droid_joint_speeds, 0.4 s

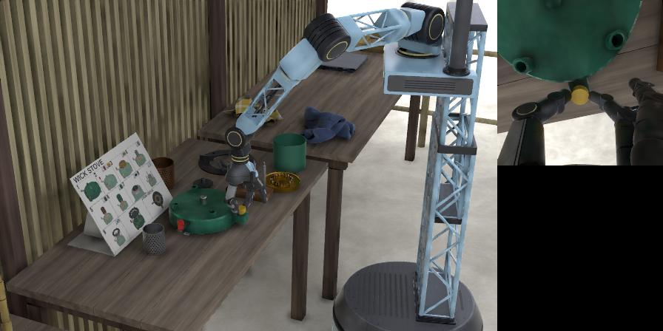R joints -55 80 -34 88 69 36 106, 645 350 82, -1 0 -100, -53 -85 1, 28, tips 0 -27 175, 30 94 176, 0 24 178, -30 95 176. Torso joints 813. Base. Camera 247 2766 1420, 14 -89 -43, -99 -15 0

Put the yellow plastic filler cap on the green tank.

[-0.18, 0.13, -0.27, 0.00, 0.30, 0.24, 1.52, 0.91, 0.000, -0.002, 0.000, 0.000, 0.000, 0.000, 0.000, 0.006, 0.001, 0.000, 0.000, 0.000, -0.001, 0.000, 0.000, 0.000]
